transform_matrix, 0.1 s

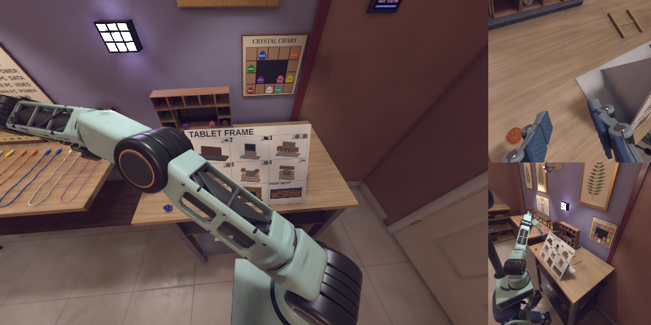R 381 479 175, 35 -51 -79, -19 -86 48, 47. Base. Camera -1 138 586, 67 2 -74, 3 -100 0
matrix: 0.919 -0.189 0.347 0.381 0.017 -0.858 -0.513 0.479 0.395 0.477 -0.785 0.175; gripper: 0.047
base: 0.000 0.000 0.000

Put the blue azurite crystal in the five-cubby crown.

matrix: 0.860 -0.437 0.265 0.350 -0.270 -0.829 -0.490 0.475 0.434 0.350 -0.830 0.161
